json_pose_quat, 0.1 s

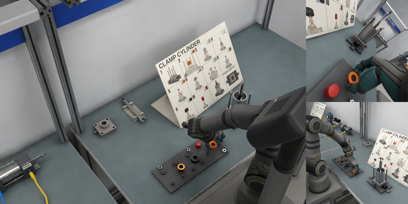R 321 -35 21, 0 0 -100, -4 -100 0, 34, tips 13 16 105, 20 63 106, 5 63 105. Base. Camera -277 667 1220, 56 -39 -72, -60 -80 -3
{"arm": {"position": [0.321, -0.035, 0.021], "rotation": [0.000, -1.000, 0.022, 0.000], "gripper": 0.034, "thumb": [0.013, 0.016, 0.105], "index": [0.020, 0.063, 0.106], "middle": [0.005, 0.063, 0.105]}, "base": [0.000, 0.000, 0.000]}

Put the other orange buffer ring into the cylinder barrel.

{"arm": {"position": [0.321, -0.035, 0.020], "gripper": 0.015, "thumb": [0.013, 0.022, 0.105], "index": [0.020, 0.056, 0.106], "middle": [0.005, 0.058, 0.105]}}
